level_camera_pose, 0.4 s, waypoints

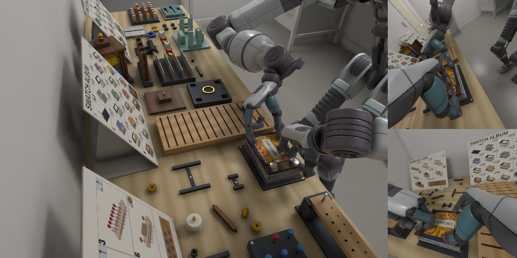R 215 577 601, 20 70 -68, -96 0 -28, 43, tips 22 14 154, 22 100 154, 8 54 93. L 272 589 504, 0 100 0, 38 1 -92, 25, tips 28 -25 133, 25 -86 135, 9 -55 85. Base. Camera 650, 0 67 74, 100 1 0
R554644400520570432404500472043t500500500i500500500m500500500 L568647376500600500538501408025t500500500i500500500m500500500 B500500500

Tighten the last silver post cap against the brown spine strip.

R554646400520571432404500472011t500522497i502482498m501500494 L568647376500600500538501408039t493507511i497488510m500501508
